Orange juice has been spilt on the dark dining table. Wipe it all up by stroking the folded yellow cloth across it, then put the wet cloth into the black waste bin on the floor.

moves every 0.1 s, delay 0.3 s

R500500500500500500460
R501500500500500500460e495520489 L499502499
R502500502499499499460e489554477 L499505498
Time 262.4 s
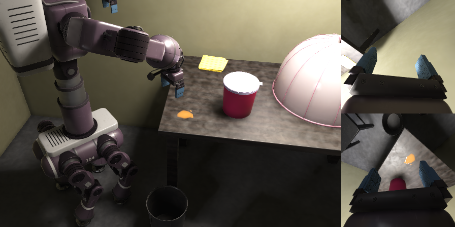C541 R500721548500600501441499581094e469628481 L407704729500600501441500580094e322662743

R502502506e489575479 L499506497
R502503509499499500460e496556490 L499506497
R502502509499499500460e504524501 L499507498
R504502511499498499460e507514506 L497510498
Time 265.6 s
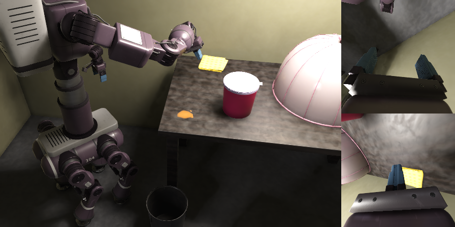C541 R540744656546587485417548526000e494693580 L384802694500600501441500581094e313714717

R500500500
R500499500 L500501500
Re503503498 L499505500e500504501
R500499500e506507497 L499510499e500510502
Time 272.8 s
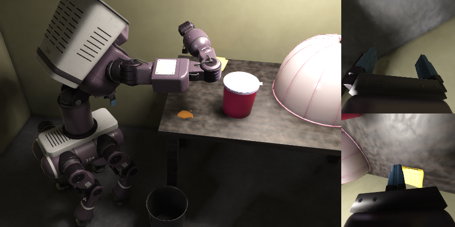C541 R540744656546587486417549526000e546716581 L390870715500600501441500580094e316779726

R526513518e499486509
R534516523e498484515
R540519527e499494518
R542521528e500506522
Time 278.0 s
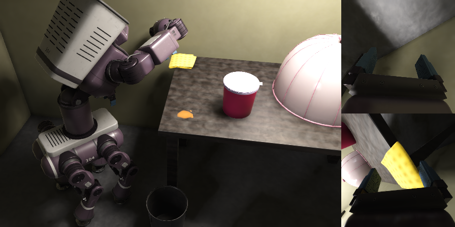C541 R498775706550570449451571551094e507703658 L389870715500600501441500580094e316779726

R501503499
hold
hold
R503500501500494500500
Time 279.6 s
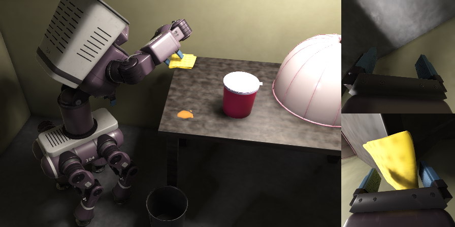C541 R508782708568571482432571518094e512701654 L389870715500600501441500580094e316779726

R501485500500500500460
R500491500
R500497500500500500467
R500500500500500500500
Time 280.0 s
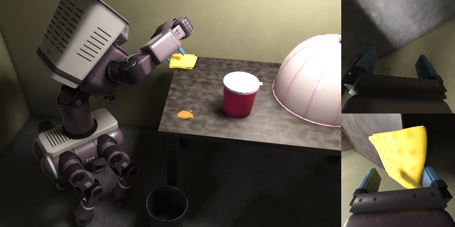C541 R510777708569571486431571514094e513697651 L389870715500600501441500580094e316779726

R500500500500500500460
R500500500500500500460
R500500500500500500467
hold
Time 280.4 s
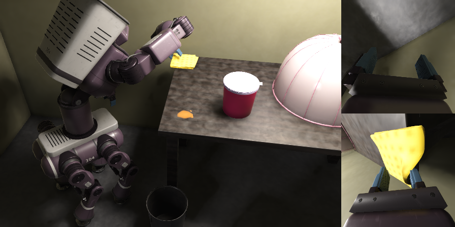C541 R510775708569571486431571514040e514696651 L389870715500600500441500580094e316779726

hold
hold
R500501500 L500499500
R500502500e497498501 L501498501e498500496
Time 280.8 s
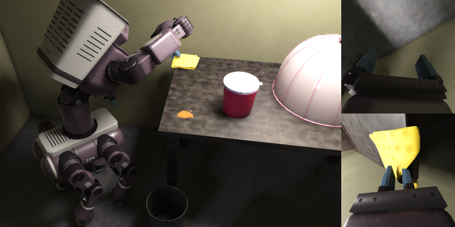C541 R510775708569571486431571514020e514696651 L389870715500600500441500580094e316779726

Re496497501 L501495501e497499493
R500500500e496497500 L501493501e497497493
Re495497500 L501491500500500499500e497495493
R500502500e493496501 L501488501e497493493
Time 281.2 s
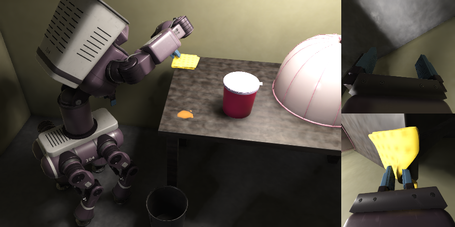C541 R510775708569571486431571514020e513696651 L390869715500600501441500580094e315779725

Re491495501 L501486501e497491493
R500502499e489495500 L501484500501500500500e498490493
Re488494500 L501483499e497488493
Re486495499 L500482500e497487492
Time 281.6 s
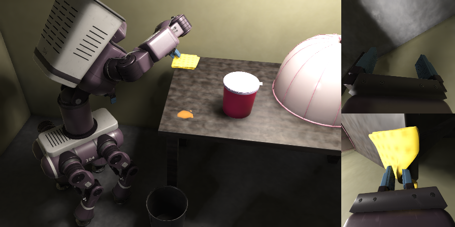C541 R510775708569571486431571514020e511694651 L390864716501600501441500580094e314777722

Re484495499 L500480501500500500500e497485492
Re482495498 L500479500e497484492
R499502500500500501500e481496498 L500479499e497484492
Re481497497 L500479500e497484492
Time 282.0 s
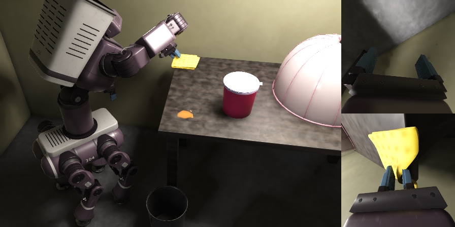C541 R510775708569571486431571514020e505691651 L391856716502600502441499580094e313772719

Re481498496 L500478499e496484492
R500501499e480499496 L500478499e496484492
R500500499e479500495 L500478499e497484492
Re478501494 L499479499e497483492
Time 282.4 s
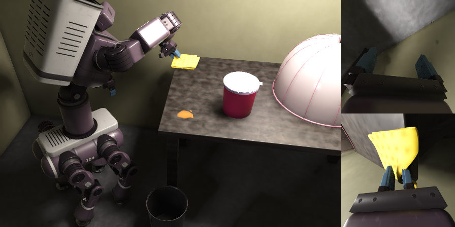C541 R510775708569571486430570514020e497689650 L391848716502600502441499580094e312764716

Re477502494 L498480499e497483492
Re476504494 L499482499e498484492
R499500500e476505494 L499483499499500500500e499485492
R499499500e478505494 L499484499e499487493
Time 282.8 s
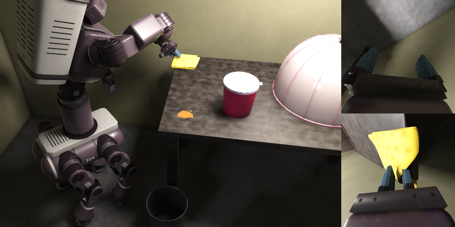C541 R510775708569571486430570514020e488689648 L391837716502600502440499580094e310757713

Re480506495 L499486499e499488494
R500500500500500499500e483506495 L499488499e499490495
R500498500e485505496 L499489500500500501500e499492496
Re488504497 L499491499e500494496
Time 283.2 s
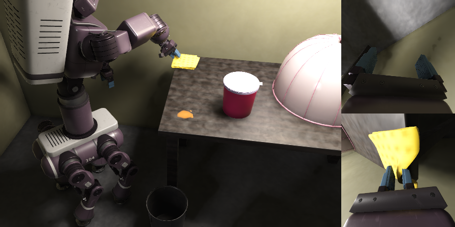C541 R510775708569571486430570514020e478691645 L390830716502600501440500580094e310751709

Re490502497 L500493499e500495496
R501499500 L499497499e499498496
L499499500499500500500e500499497
hold
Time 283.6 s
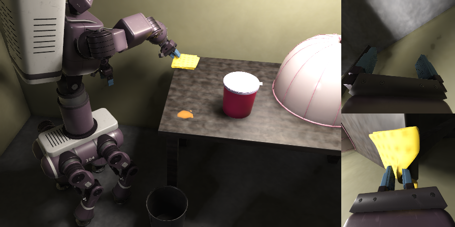C541 R510775708569571486431571514020e471694643 L390825715501600501440499580094e309747707

L501499500500500500500
L501499500
hold
R500498500
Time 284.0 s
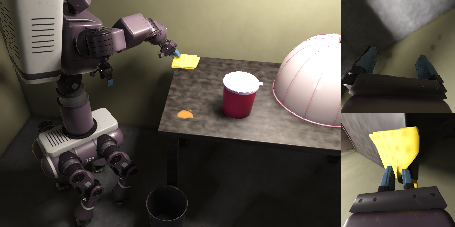C541 R510775708569571486431571514020e468695643 L389825715500600500440500580094e309746706

R500499493
R502501484500502501500
R504501471501504501500
R504501459500505501500
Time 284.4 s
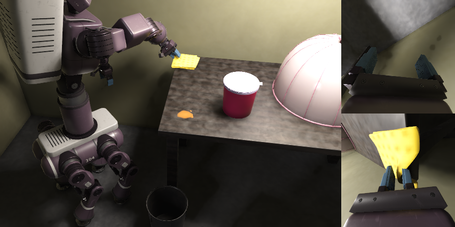C541 R510775708569571486431571514020e469695643 L389825715500600500440500580094e309747706

R505500453500505501500
R505501452500505502500
R505501452500506502500
R505502451500506501500
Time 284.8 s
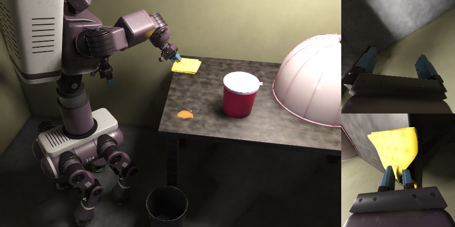C541 R511775694568572483431570518020e479686638 L389825715500600500440500580094e309747706

R504502451500506501500
R504503451500506502500
R505503450500506502500
R505503450501506502500
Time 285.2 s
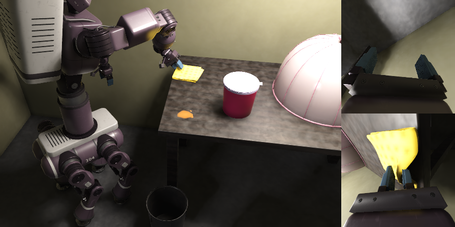C541 R513775673565573478431569524020e491677629 L389825715500600500440500580094e309747706

R505504450501506503500
R505504450500506503500
R505504449500506502500
R505505449501506502500
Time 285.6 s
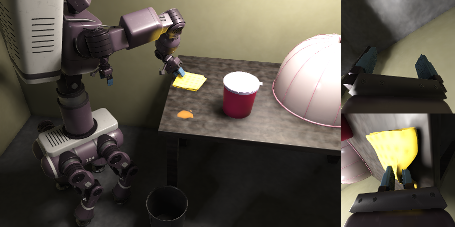C541 R515775653562574474432567530020e501672617 L389825715500600500440500580094e309747706

R504505449501506502500
R503505449501506502500
R499505452501505502500
R493505456
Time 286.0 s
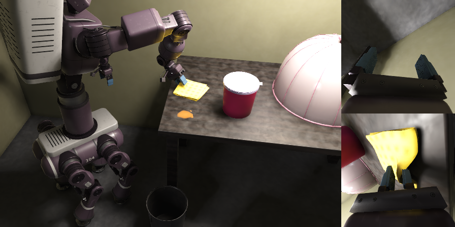C541 R517775632558575470434566536020e509669605 L389825715500600500440500580094e309747706

R488505460500502502500
R485504464
R482504466
R481503466
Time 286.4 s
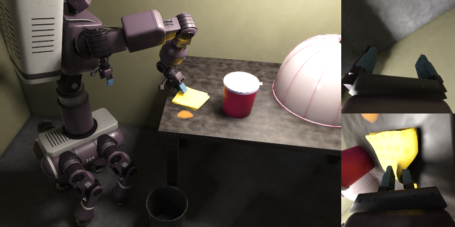C541 R515775613556576467435565539020e514666592 L389825715500600500440500580094e309747706

R481503466
R481503467
R481503468
R481503468
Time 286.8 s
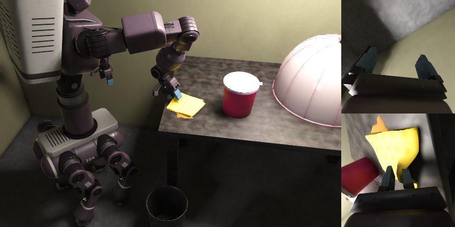C541 R508775601556576466435565540020e516667584 L389825715500600500440500580094e309747706

R482503468
R482503469
R490503474
R500503481
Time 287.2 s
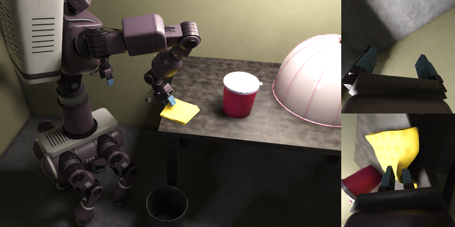C541 R499775586555576466435565540020e517669577 L389825715500600500440500580094e309747706

R509503495
R515503510
R520503523
R521503530
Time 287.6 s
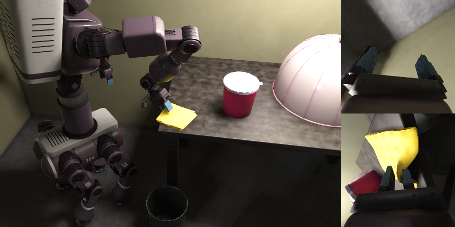C541 R496775577555577466435564540020e518671570 L389825715500600500440500580094e309747706

R521503532 L500500500
R521502533
R522502533
R521502533
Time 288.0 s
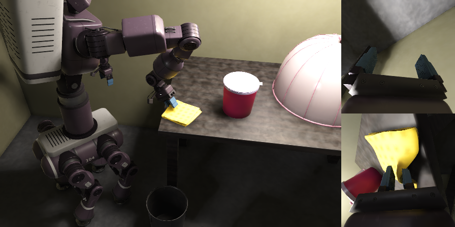C541 R503775586555576465435565540020e518669573 L389825715500600500440500580094e309747706

R521502533
R521502534
R521502534
R521502533
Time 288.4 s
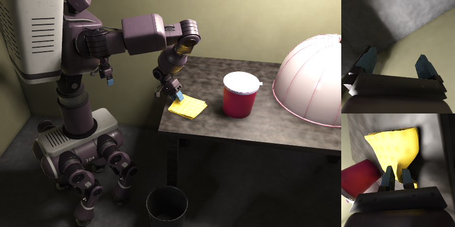C541 R512775599555576466435565540020e517668578 L389825715500600500440500580094e309747706

R518502528
R514502523
R509502515
hold
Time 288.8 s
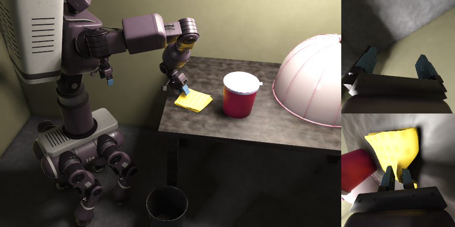C541 R520775613555576466435564540020e516668584 L389825715500600500440500580094e309747706

hold
hold
R501494495502502502500e504498484
R502487489503504504500e507495468
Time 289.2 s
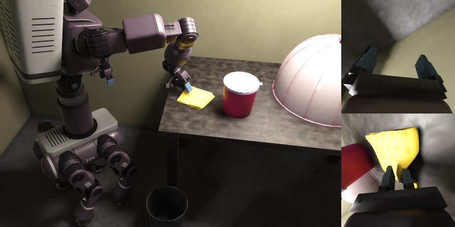C541 R523775617555576466435564540020e515669587 L389825715500600500440500580094e309747706

R505475480505508506500
R505466474506511508500
R504461471507512509500
R504462468508512509500
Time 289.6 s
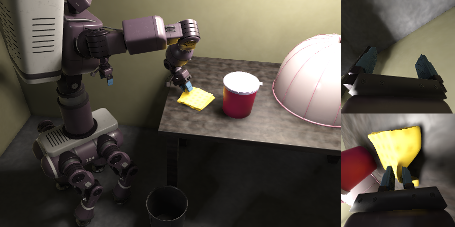C541 R523771614550580466434560545020e517668580 L390825715500600500440500580094e309747706

R504464465508512509500
R502467462508513508500e485475440
R500471458507513507500
R499476454506513505500
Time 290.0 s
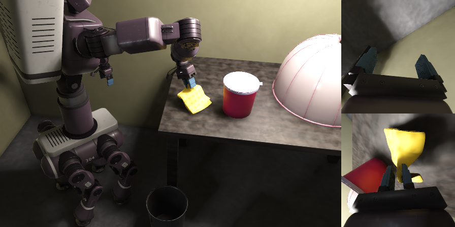C541 R525754601533589469436545562020e517655556 L389825715500600500440500580094e309747706

R497483450504513503500
R495489448503513502500e471503442
R493494447502513502500
R492498445502513502500
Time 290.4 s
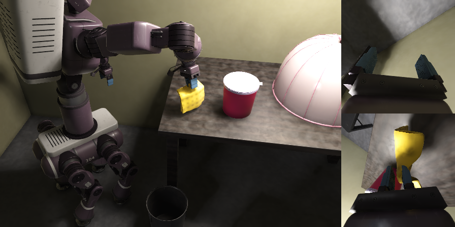C541 R525742582519595474447532578020e508647529 L390825715500600500440500580094e309747706

R492500446502513501500
R492500446502513501500
R492500446503513501500
R491501446503513501500
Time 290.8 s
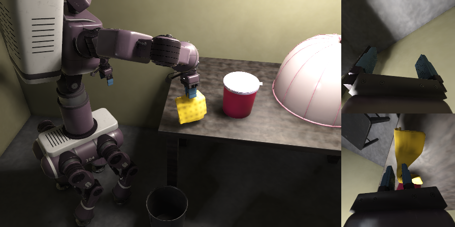C541 R522740559511596475462528588020e494648505 L389825715500600500440500580094e309747706

R491502446502513501500
R491503447502513501500e457505473
R490507448503512500500e461504479
R489514451503512500500e471496488
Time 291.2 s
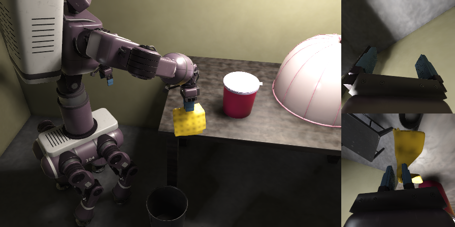C541 R519740538506597477478524595020e476649488 L389825715500600500440500580094e309747706

R488523458502512500500e488490497
R487531467502512500500e504488505
R486539478502512500500e522489513
R486546489503512500500e535496519
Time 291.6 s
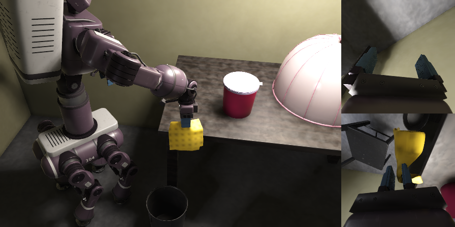C541 R514745513500598481498519598020e460649479 L389825715500600500440500580094e309747706

R488549499503512499500e541506521
R487550505503512499500
R487549508503512499500
R487549509503512499500
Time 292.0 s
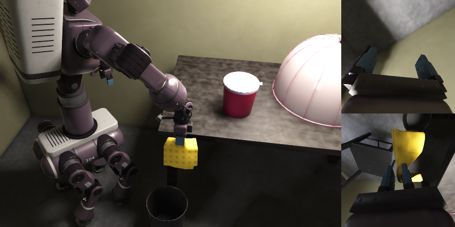C541 R509764505497599485516515598020e468645484 L389825715500600500440500580094e309746706

R488550510502512499500e532535518
R488550510502512499500e527540516
R486552509503513499500e522545515
R489551511503513499500e517546514
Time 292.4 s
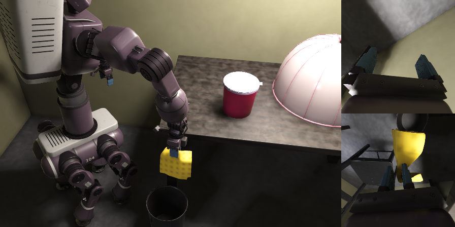C541 R503785509496599490534511593020e485655493 L389825715500600500440500580094e309746706

R489548510502513498500e508546508
R487550509502513498500
R488550509503512498500
R489549509503512498500
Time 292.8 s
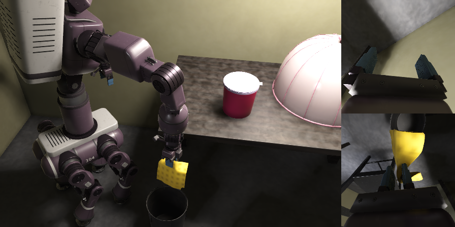C541 R498807513496600494551507586020e495673500 L390825715500600501440500580094e309747706

R489548508502512497500
R490545508501512497500
R492535507501509498500
R495524505501506499500
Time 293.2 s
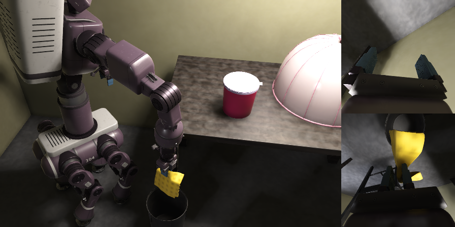C541 R493829517498600499566502575020e494695501 L389825715500600500440500580094e309747706

R498512502
hold
R500499500
hold
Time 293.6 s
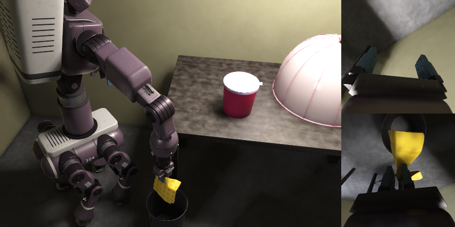C541 R490843520500600501575500567020e487711501 L389825715500600500440500580094e309747706

R499500500
R499504499 L499504499
R497510498e495511495 L497511498500500501500e500509498
R496516498499500501500e493518490 L497517498499500501500e499516499
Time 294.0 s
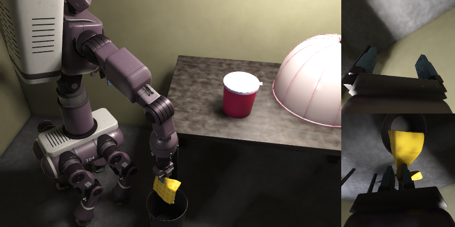C541 R490843520500600501575500566020e487712501 L389825715500600500440500580094e309747706

R497520498e493522489 L498522498499500501500e499520500
R499523499500500501500e493525492 L499524500e501521500
R497526498e492528494 L497527499500500501500e501521500
R498524498500500500500e494525495 L498524499e501520501
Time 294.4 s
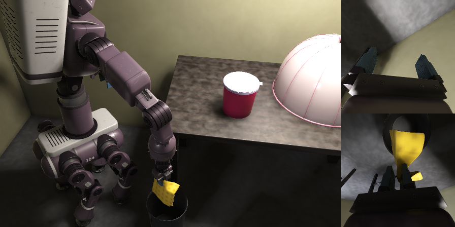C541 R488849519499600500575501566020e485717500 L388831714499600499440500580094e309750705

R499522499e496523496 L499523499e501519501
R500520500500500500500e498521497 L499520500500500500500e500517502
R499520500e498521498 L499520500e500517502
R500520499e497521498 L500520501e501517502
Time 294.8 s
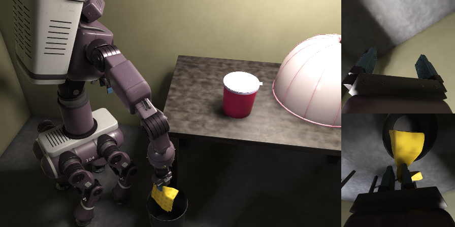C541 R487860518498600499575502566020e483728497 L387842713498600499441500580094e309759705

R500519500e497520498 L500519500e501517502
R500519500e497520498 L500519500e500517502
R500519501e496520498 L500519501e500517502
R501519501e496520498 L500519501e501517501
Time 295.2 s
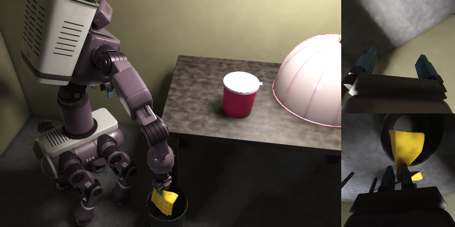C541 R487869518497600499575503566020e482738496 L387851713498600499441500581094e310767706

R502519501e495521499 L501519501e501517501
R502520501e494521499 L502519501e501518500
R502520502500500499500e493521499 L502518502501500499500e501518500
R503520502e491522499 L502519502e501518499
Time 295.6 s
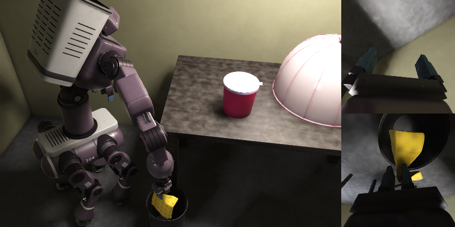C541 R487877518497600499575503566020e480746496 L387860713498600499441500581094e310774707

R504518503501500499500e489521498 L503517503501500499500e501517499
R505513503501500498500e489516497 L504512503501500499500e500516499
R504508503e487512497 L503506502501500499500e500511498
R504503502501500499500e489507498 L503502502e500506497
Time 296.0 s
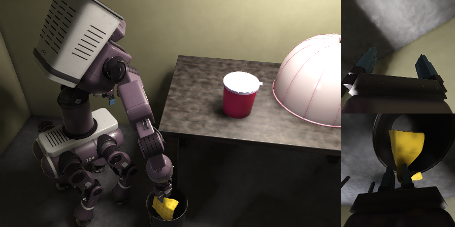C541 R488886519498600499575502566020e478756495 L388868714499600499441500581094e310782707

Le500501498
R499501500
L499501499500500500500
L499501499
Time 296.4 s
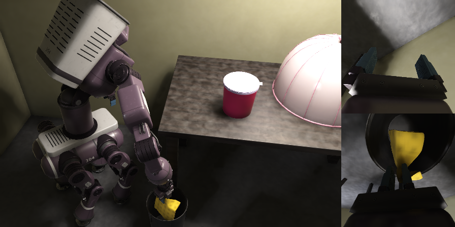C541 R490888520500600501575499566020e473761494 L390870715500600501441500581094e311787706

R499503500
R499509501
R499517502
R499526503
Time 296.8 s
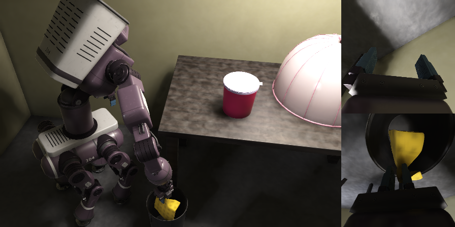C541 R490889520500600501575499566020e473761494 L390870715500600501441500581094e311787706

R500533505
R500537505
R500537505
R500536505
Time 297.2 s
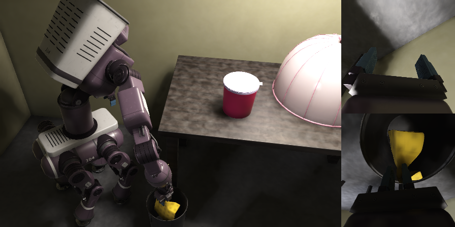C541 R490898521500600501575499566020e472768497 L389870715500600501441500581094e311787706

R500532504
R500524503e506520519
R499515502
hold
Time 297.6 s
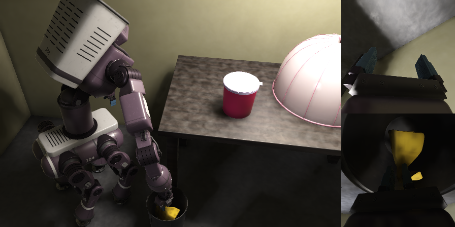C541 R490912523500600501575499566020e472782507 L389870715500600501441500581094e311787706

R500501500
hold
hold
R499500499500500500525
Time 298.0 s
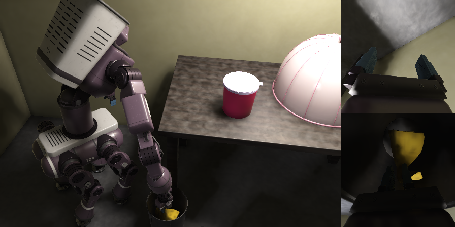C541 R490919524500600501575499566020e474788512 L389870715500600501441500581094e311787706

hold
hold
hold
hold
